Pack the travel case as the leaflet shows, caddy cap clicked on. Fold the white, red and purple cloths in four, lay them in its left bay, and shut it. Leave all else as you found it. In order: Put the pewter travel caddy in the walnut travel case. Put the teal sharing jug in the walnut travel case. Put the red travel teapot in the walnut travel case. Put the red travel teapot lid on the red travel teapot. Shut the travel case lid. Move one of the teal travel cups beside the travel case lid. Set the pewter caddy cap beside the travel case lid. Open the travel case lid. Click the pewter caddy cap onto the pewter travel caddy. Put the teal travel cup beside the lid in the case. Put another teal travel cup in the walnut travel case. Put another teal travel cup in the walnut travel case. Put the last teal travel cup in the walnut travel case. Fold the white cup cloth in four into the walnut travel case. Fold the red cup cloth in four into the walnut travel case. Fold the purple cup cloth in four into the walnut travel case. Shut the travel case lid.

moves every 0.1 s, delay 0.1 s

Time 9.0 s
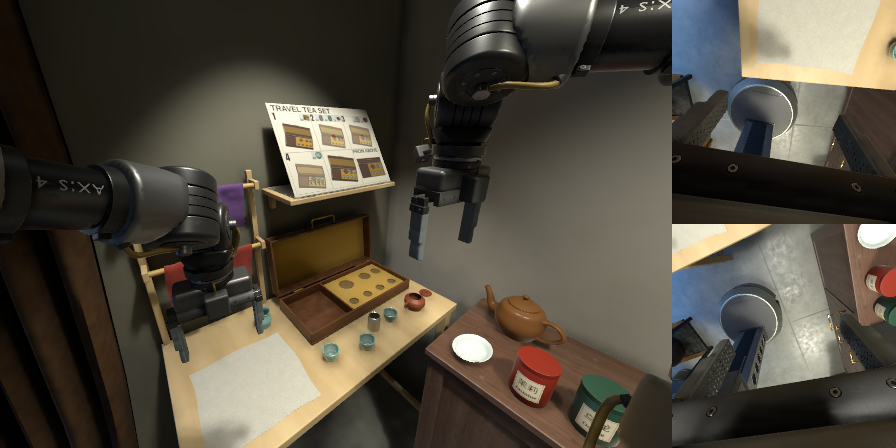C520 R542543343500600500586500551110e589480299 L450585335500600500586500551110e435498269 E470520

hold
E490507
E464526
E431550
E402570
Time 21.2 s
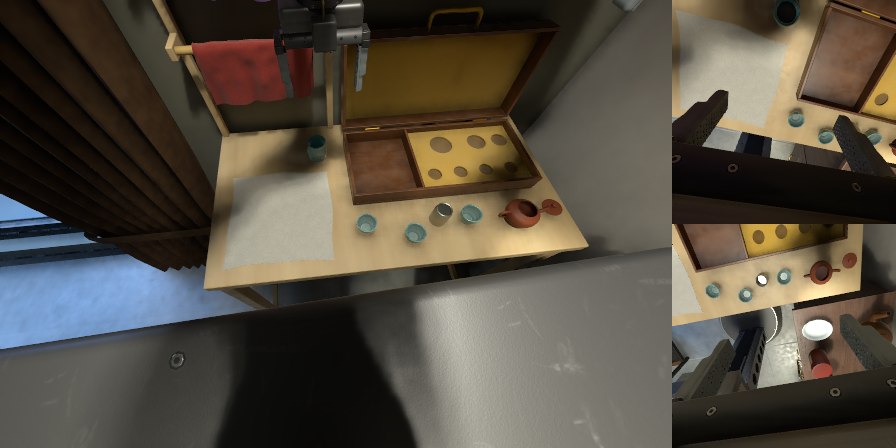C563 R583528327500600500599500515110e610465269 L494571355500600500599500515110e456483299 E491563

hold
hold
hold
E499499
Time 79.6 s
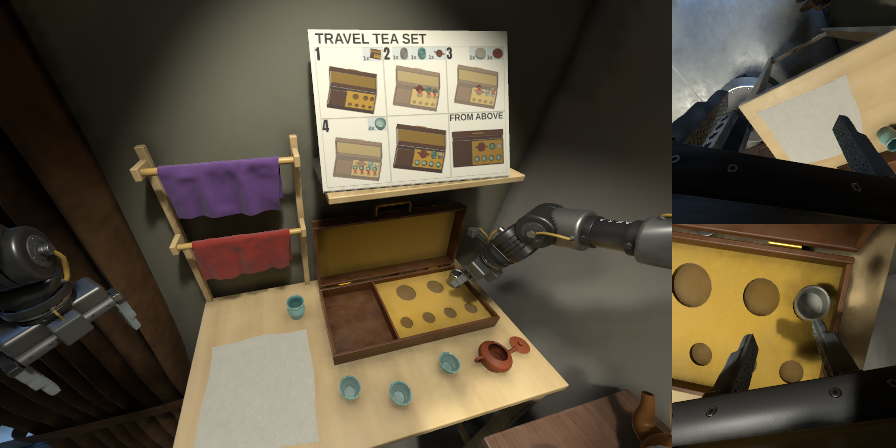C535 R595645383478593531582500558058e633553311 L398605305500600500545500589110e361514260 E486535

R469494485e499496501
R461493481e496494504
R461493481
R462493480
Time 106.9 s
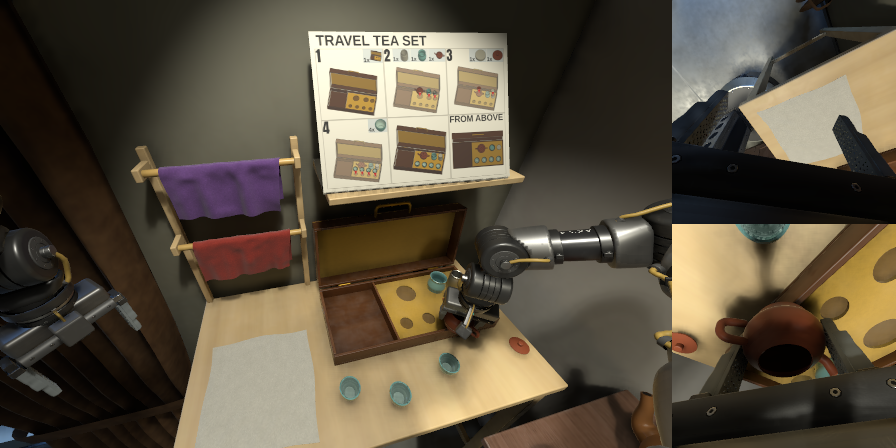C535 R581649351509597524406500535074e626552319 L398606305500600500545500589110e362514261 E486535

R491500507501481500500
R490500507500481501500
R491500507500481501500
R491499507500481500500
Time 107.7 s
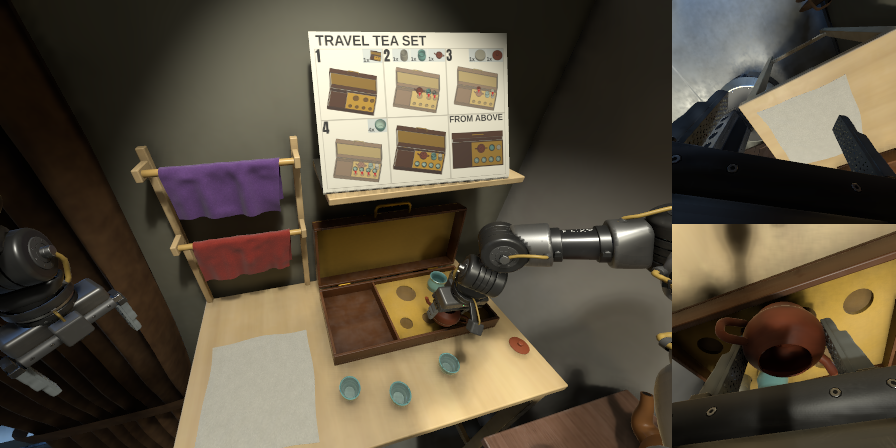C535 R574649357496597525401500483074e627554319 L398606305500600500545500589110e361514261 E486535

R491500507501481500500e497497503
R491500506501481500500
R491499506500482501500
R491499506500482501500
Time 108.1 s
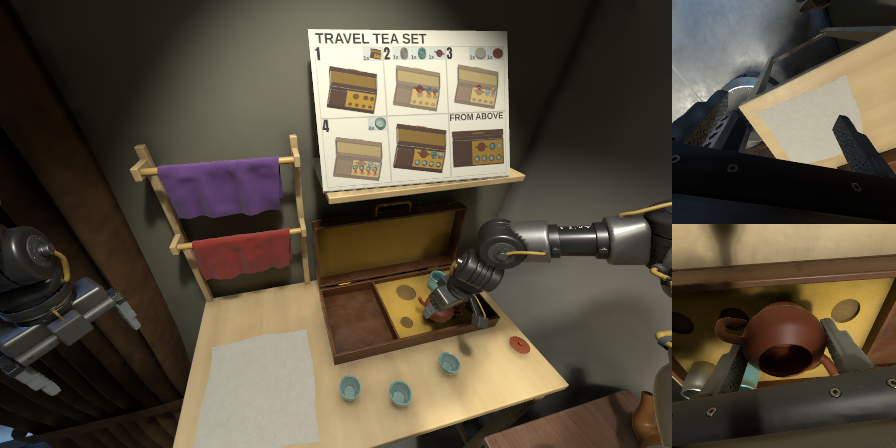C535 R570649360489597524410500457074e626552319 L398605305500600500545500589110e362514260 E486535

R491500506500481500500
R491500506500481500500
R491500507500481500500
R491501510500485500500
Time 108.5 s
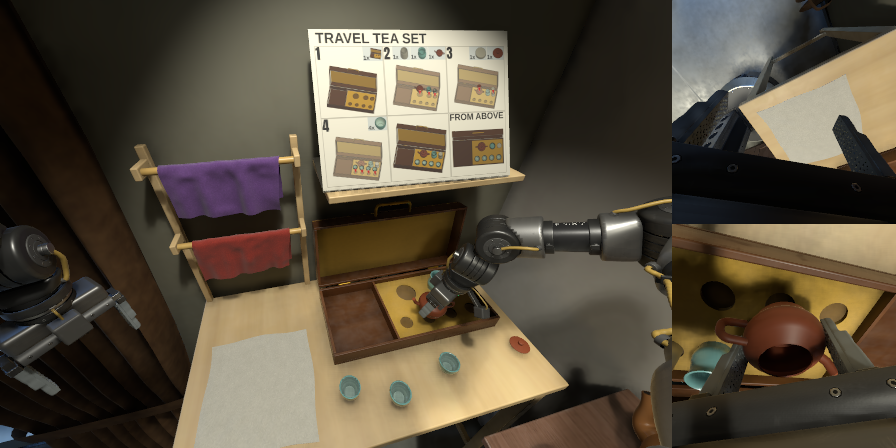C535 R566649362483597519424500435074e624552321 L398605305500600500545500589110e361514260 E486535

R489502516500490500500
R488504520500495500500
R488505522500496500500
R488505523501496500500
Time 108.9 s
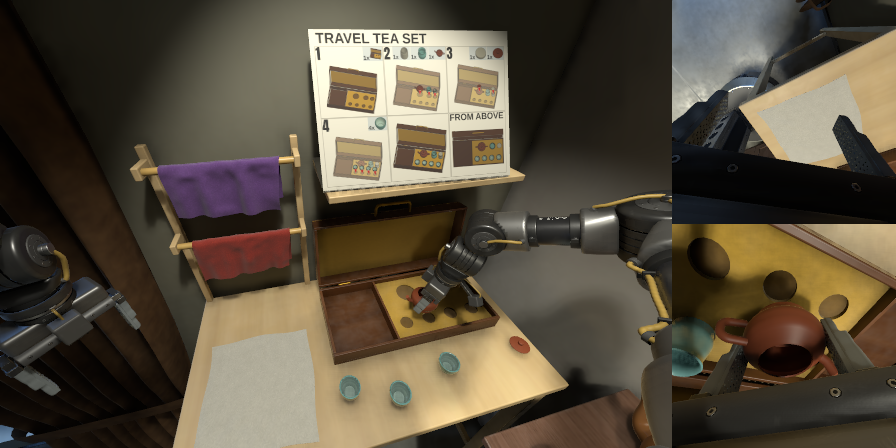C535 R562650368480597516436500423074e619553325 L398605305500600500545500589110e361514260 E486535

R488504523501496500500
R490504519e482500512
R494504515500499500500
R497504513
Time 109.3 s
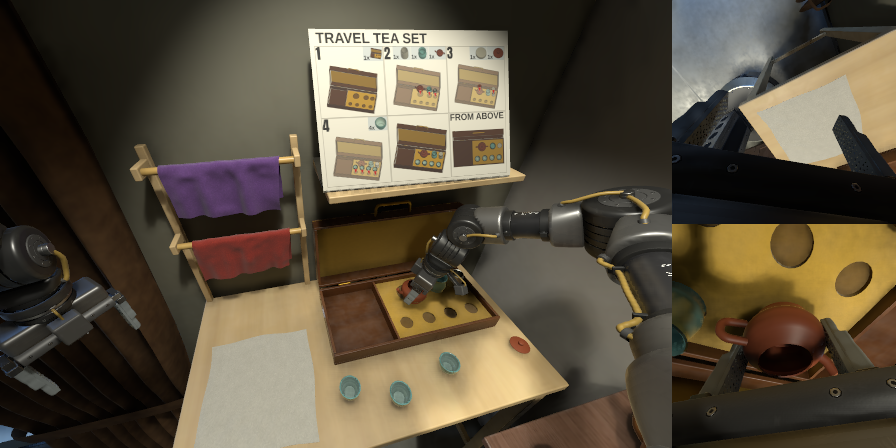C535 R557652377479597515440500420074e611554330 L398605305500600500545500589110e362514260 E486535

R498505511
R497504511
R497504512
R498503509
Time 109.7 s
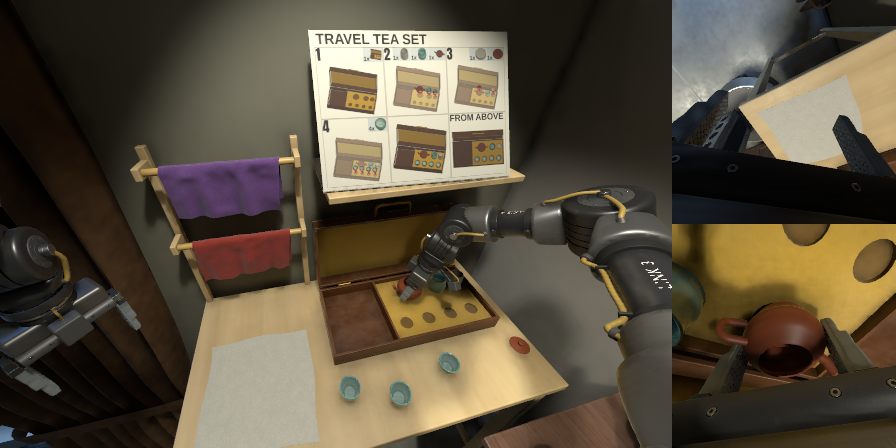C535 R556655382479597515440500420074e607556333 L398605305500600500545500589110e361514260 E486535

hold
R500500501
hold
hold
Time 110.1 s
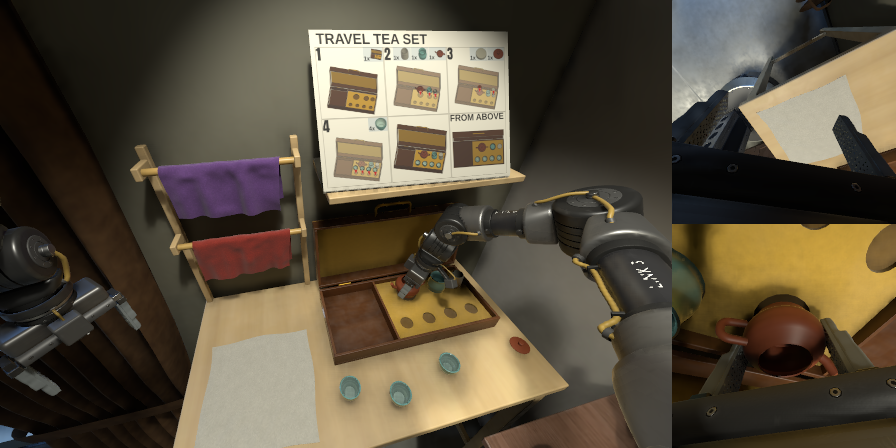C535 R555656385479597515440500420074e605556334 L398605305500600500545500589110e362514260 E486535

R501500500
R501501499
R501502499
R501502499
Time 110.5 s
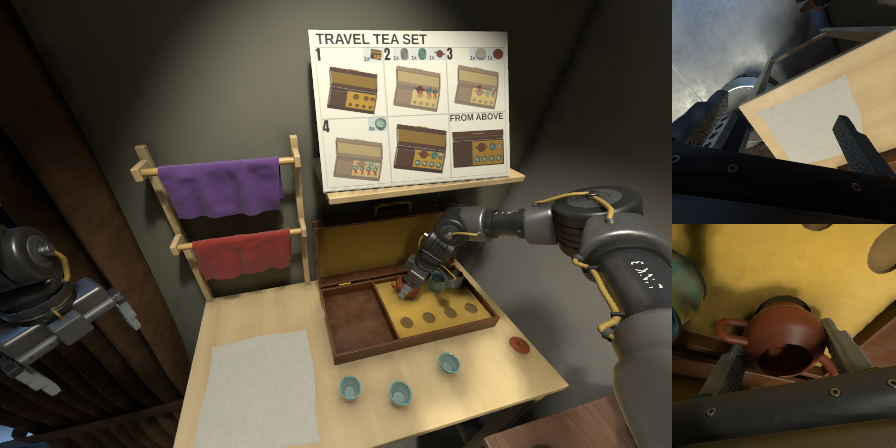C535 R556656385479597515440500420074e605557334 L398605305500600500545500589110e362514260 E486535

R501503500
R500503500
R499504500
R499503500
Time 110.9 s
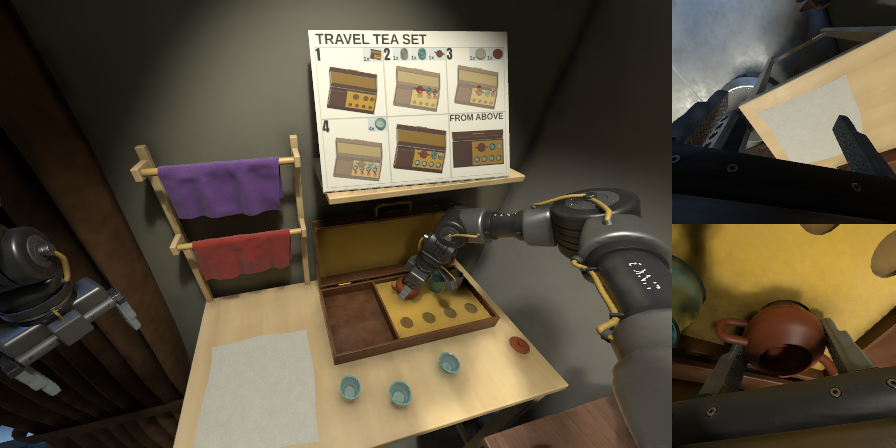C535 R556657385479597515440500420074e605557334 L398605305500600500545500589110e361514260 E486535

R500504499
R500503499
hold
R500500500
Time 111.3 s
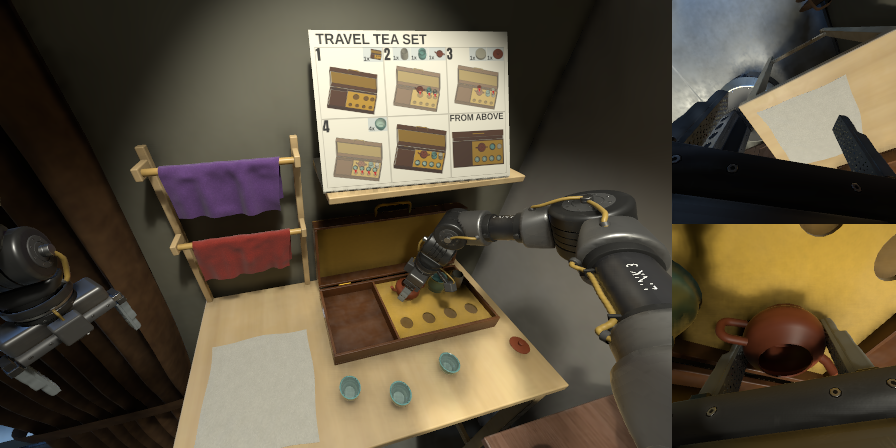C535 R556659385479597515440500420074e604559334 L398605305500600500545500589110e362514260 E486535

hold
hold
R500500500500500500514
hold
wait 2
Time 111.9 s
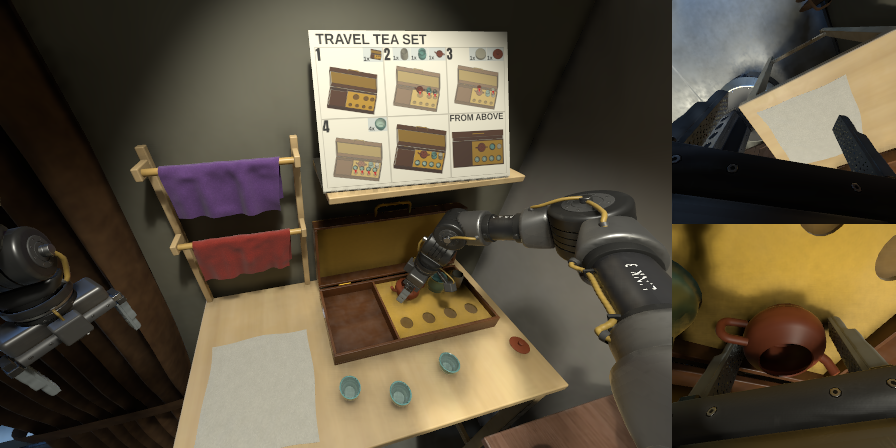C535 R556659385479597515440500420088e604559334 L398605305500600500545500589110e362514260 E486535

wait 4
R502492498
R503485497
R504481497
R504481497
R504481497
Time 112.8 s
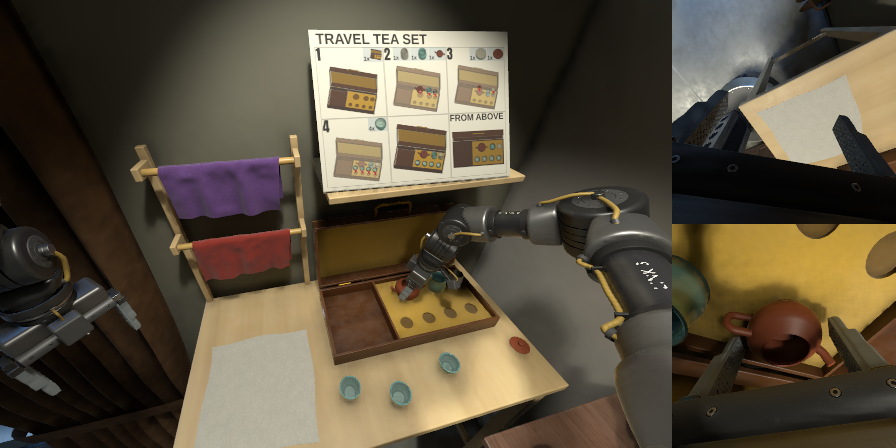C535 R557654384479597516440500420088e607556333 L398605305500600500545500589110e362514260 E486535

R503483498
R502489498
hold
hold
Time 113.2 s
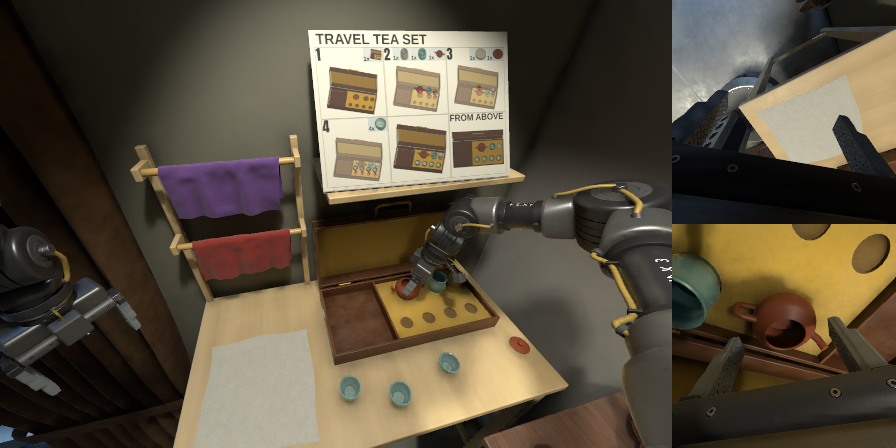C535 R558648383479597516440500420088e609552331 L398605305500600500545500589110e362514260 E486535

hold
hold
R510496492500499500496
R519492484
R525489480
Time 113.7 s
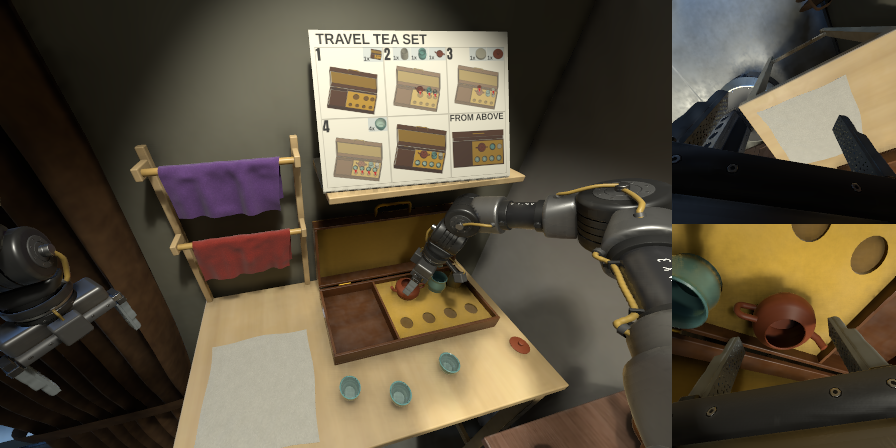C535 R559647382479597515440500420088e611552330 L398605305500600500545500589110e362514260 E486535

R526490479500501500496
R532496480500503500500
R538501480500506500496e531498473
R542504480500507501500
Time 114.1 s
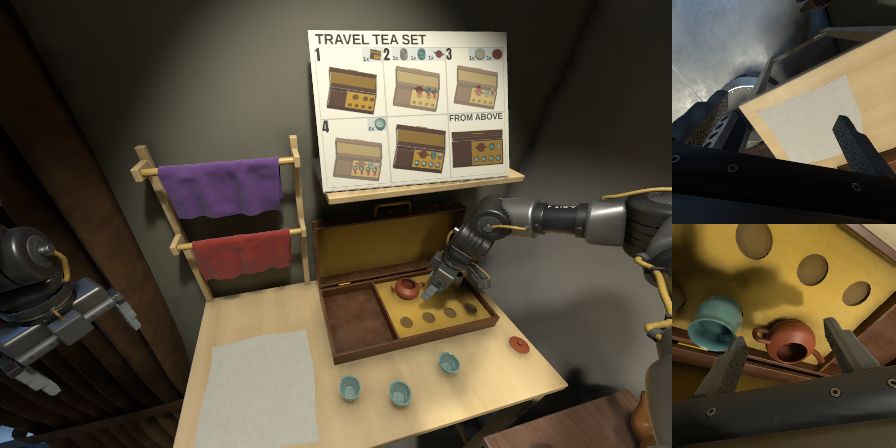C535 R570644374479597516439500421080e622550322 L398605305500600500545500589110e361514261 E486535

R543505480501507501496
R543505480501507501500
R542505480501508501496
R542505481500508500500
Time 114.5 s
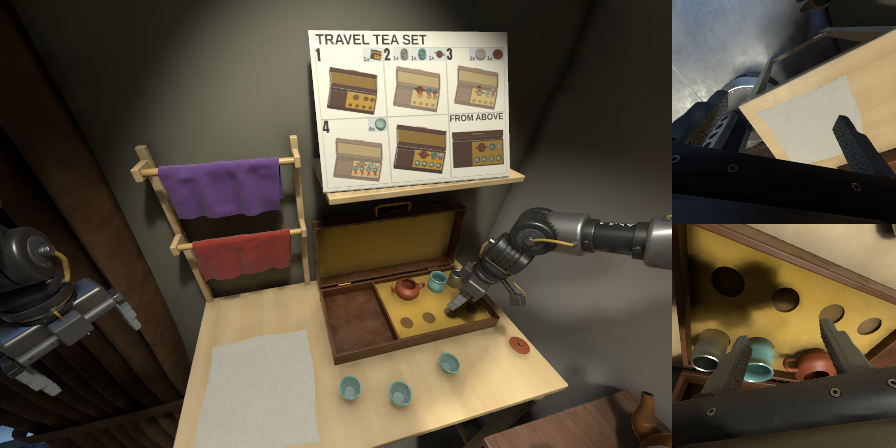C535 R588646366480596519432500427072e635552309 L398606305500600500545500589110e361514260 E486535

R542505481500507500496
R542504481501507500500
R542505480501507501496
R536508480
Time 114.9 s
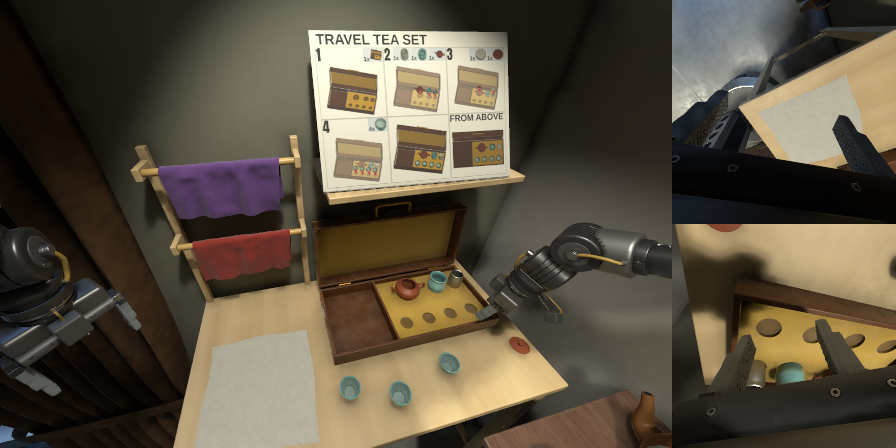C535 R605648358481596522424500435064e645555294 L398606305500600500545500589110e362514260 E486535

R528512482500502500496
R523513483
R522513484500500500496
R523514483
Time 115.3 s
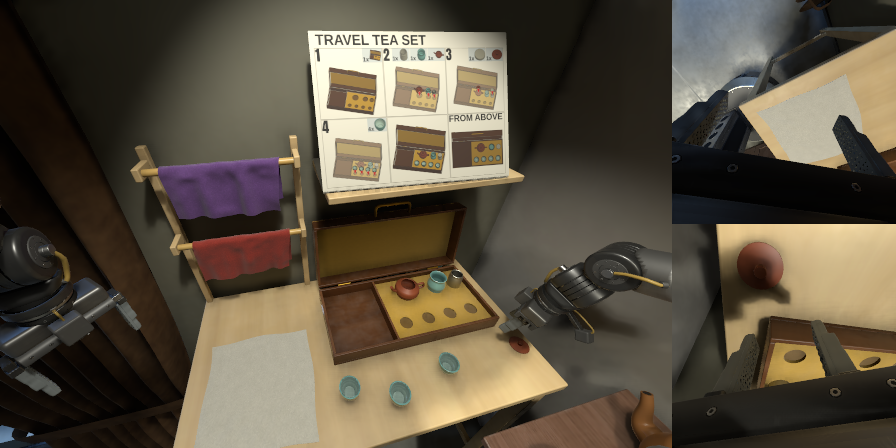C535 R618652351482596523422500438056e650557283 L398605305500600500545500589110e361514261 E486535

R522513484500500500496
R514508489
R505502496500500500496
hold
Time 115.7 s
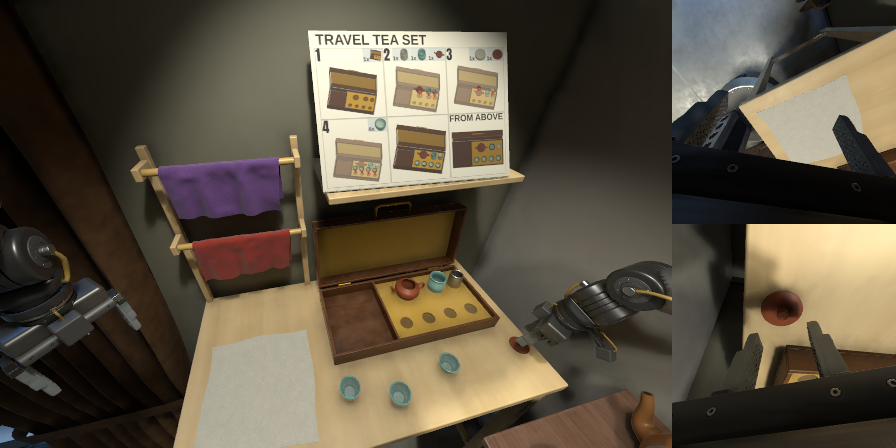C535 R626657344482596523422500438048e652559277 L398605305500600500545500589110e361514261 E486535

R499500501500500500496
hold
R500500499500500500495
R500502499501501501500
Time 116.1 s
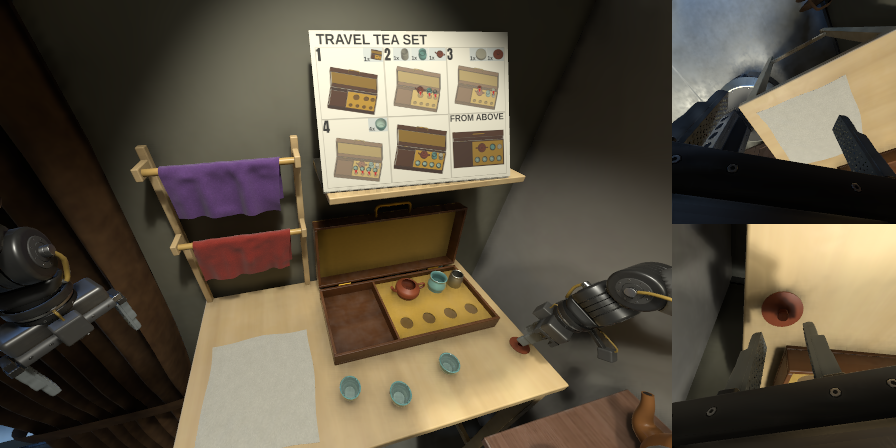C535 R626657344481596523422500438040e652558277 L398606305500600500545500589110e362514260 E486535

R499506500504502503496
R498509500506502504500
R498510500507502505497
R499509500506502504500
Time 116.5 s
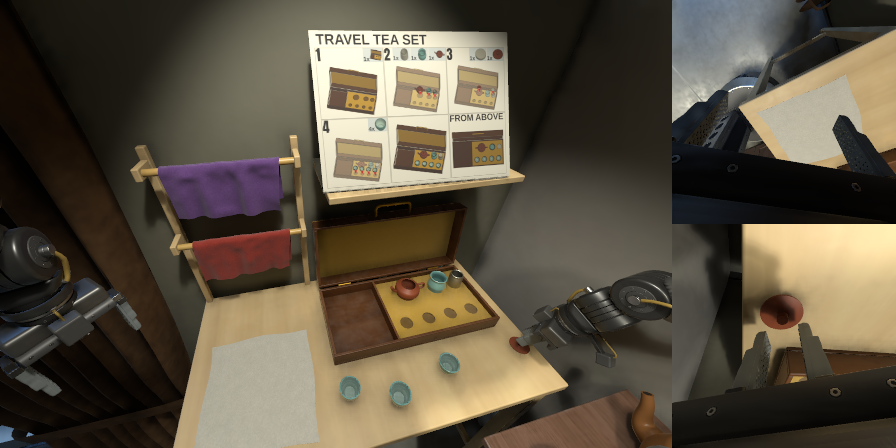C535 R626659344479594528420500439031e653559275 L398606305500600500545500589110e362514260 E486535

R500509499
R500507500
R500507500
R500505500
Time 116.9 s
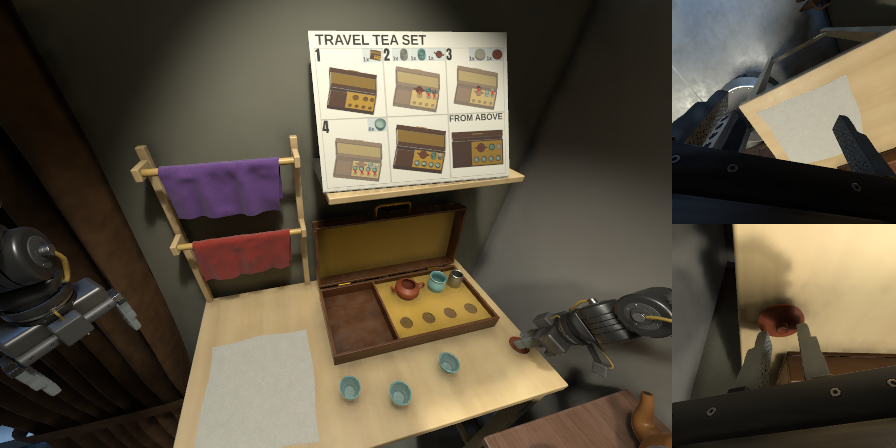C535 R625663344476591533419500441028e653559275 L398606305500600500545500589110e361514261 E486535

hold
hold
R500500500
hold
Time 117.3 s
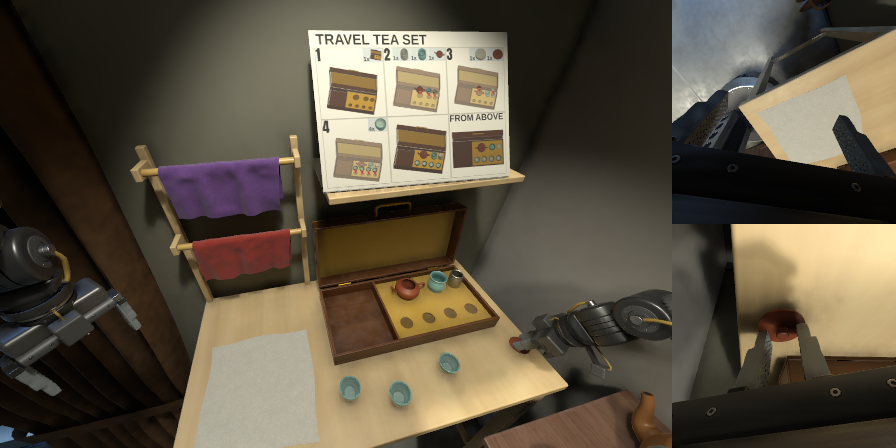C535 R625664344476591533419500441028e653559275 L398606305500600500545500589110e361514260 E486535

R500500500500500500497
hold
hold
R500500500500500500497
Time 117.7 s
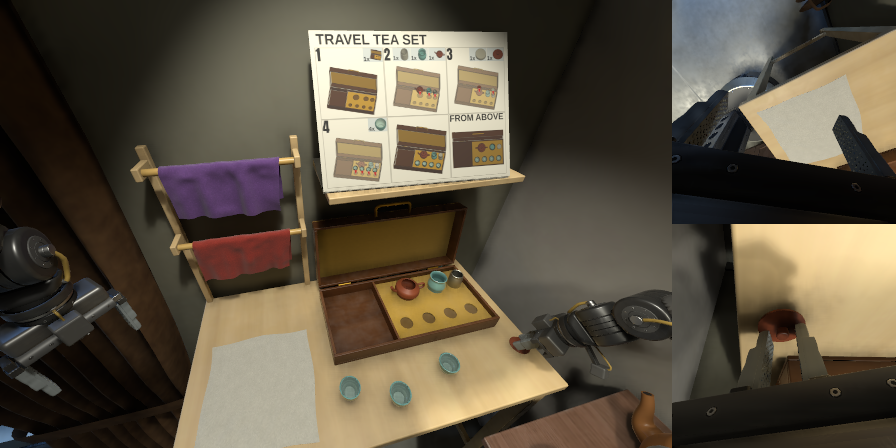C535 R625664344476591533419500441025e653559275 L398606305500600500545500589110e362514260 E486535

hold
R500500500500500500497
hold
R500500500500500500497
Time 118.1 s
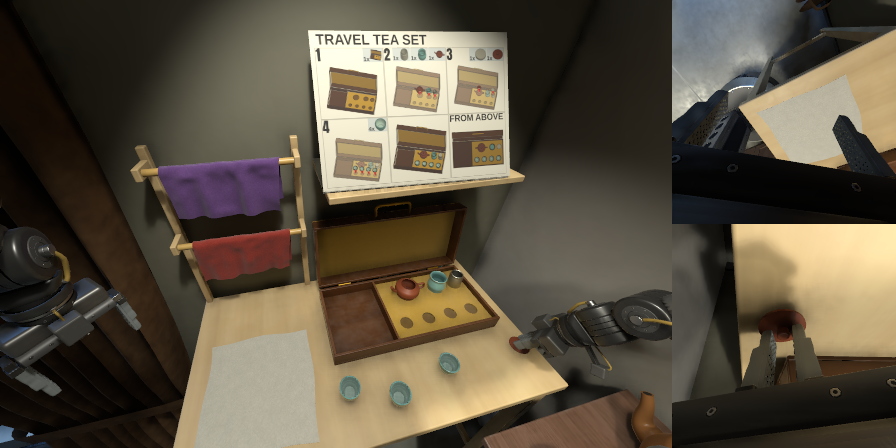C535 R625664344476591533419500441019e653559275 L398606305500600500545500589110e362514260 E486535

hold
R500500500500500500497
hold
R500500500500500500497
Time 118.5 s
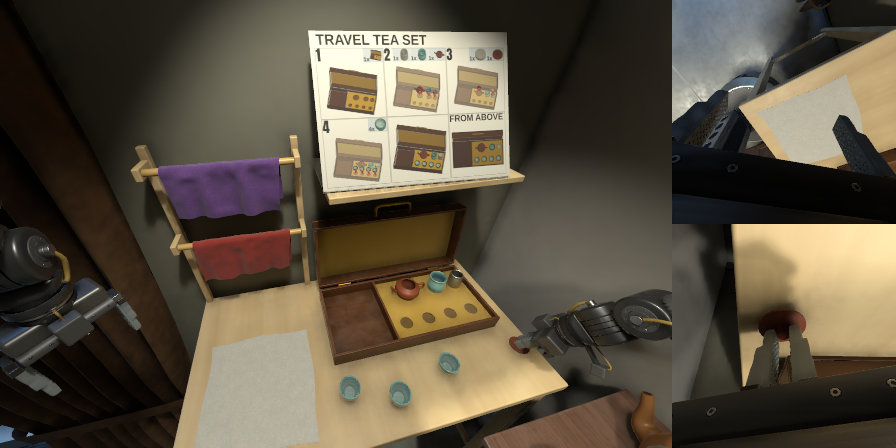C535 R625664344476591533419500441013e653559275 L398606305500600500545500589110e362514260 E486535

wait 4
R500495500
R500491500
R500488500
R498486500
